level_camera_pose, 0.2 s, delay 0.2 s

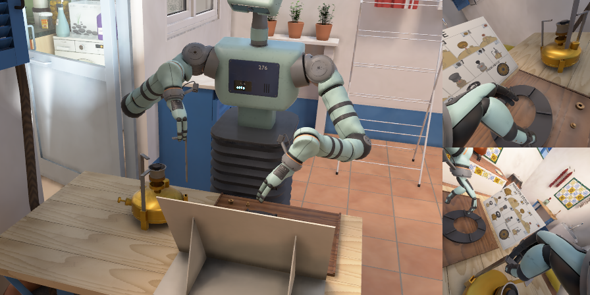R -107 526 1306, 6 100 1, 20 0 -98, 8, tips 11 27 104, 17 48 105, 3 49 106. L 161 678 1241, -19 89 42, 63 -22 75, 62, tips 12 -2 105, 18 -76 106, 3 -77 106. Base. Camera 805, 1 39 92, 100 -3 0
R473632576506600501520500402008t500500500i500500500m500500500 L540670560481589542563478575062t500500500i500500500m500500500 B500500500

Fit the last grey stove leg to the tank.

R473631577505600501520500402000t502509497i499495498m501496498 L547678559474582550577487562062
